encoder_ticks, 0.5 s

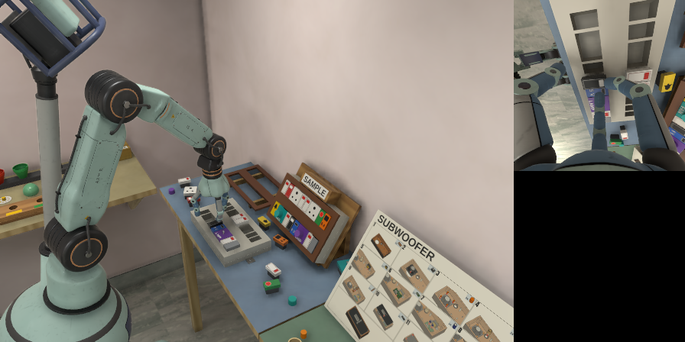R joints -21 9 118 -5 42 55, 365 147 885, 2 2 -100, 86 -52 1, 48, tips 0 -62 146, 15 8 147, -15 9 147. Torso joints 177. Base. Camera 60 -991 1735, 31 80 -51, 93 -38 -2
1809,2152,3386,1992,2524,2677,48,0,-62,146,15,8,147,-15,9,147,177,0,0,2048

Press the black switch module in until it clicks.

1798,2179,3412,1977,2484,3008,48,0,-62,146,14,9,148,-15,9,147,177,0,0,2048
